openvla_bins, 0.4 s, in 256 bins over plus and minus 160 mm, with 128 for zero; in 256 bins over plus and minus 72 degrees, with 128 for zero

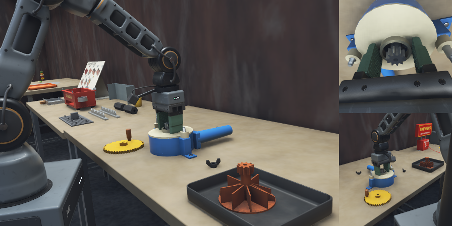R 2 39 890, 9 98 19, -51 -12 85, 54. Base. Camera 279, -8 -98 -20

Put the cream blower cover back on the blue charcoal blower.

128 123 127 128 128 128 99 128 128 128
